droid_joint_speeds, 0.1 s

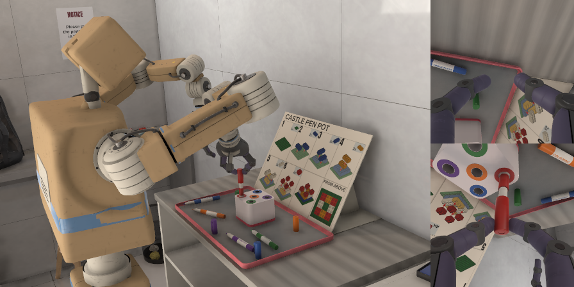R joints 114 10 -101 105 -54 -9 47, 436 26 961, 39 43 -82, -77 64 -3, 11, tips 0 -15 145, 0 13 146. L joints 115 33 -102 91 -84 9 -13, 481 270 956, 22 0 -98, 92 32 20, 25, tips 0 21 146, 0 -20 146. Torso joints 433. Base. Camera -198 -1173 1439, 41 87 -27, 89 -44 -7

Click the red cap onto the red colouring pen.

[0.00, 0.00, 0.00, 0.00, 0.00, 0.00, 0.00, 1.00, 0.000, 0.000, 0.000, 0.000, 0.000, 0.000, 0.00, 0.00, 0.00, 0.00, 0.00, 0.00, 0.00, 0.80, 0.000, 0.000, 0.000, 0.000, 0.000, 0.000, 0.000, 0.000, 0.000, 0.00]
